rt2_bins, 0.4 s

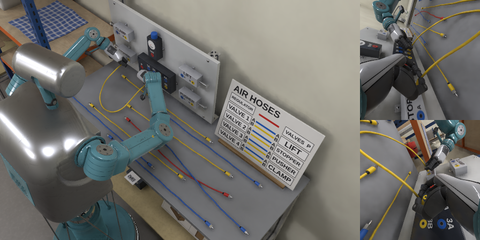R 591 130 109, 44 12 -89, 8 98 17, 0, tips 20 38 106, 20 54 108, 6 45 63. L 591 321 115, 44 0 -90, -8 100 -4, 0, tips 20 -37 106, 20 -54 108, 7 -45 63. Base. Camera -204 -853 1337, 46 44 -77, 69 -72 0

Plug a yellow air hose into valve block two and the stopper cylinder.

0 127 129 128 128 128 128 255 128 128 128 128 128 128 128 128 128 127 129 128 128 128 128 255 128 128 128 128 128 128 128 128 128 128 128 128
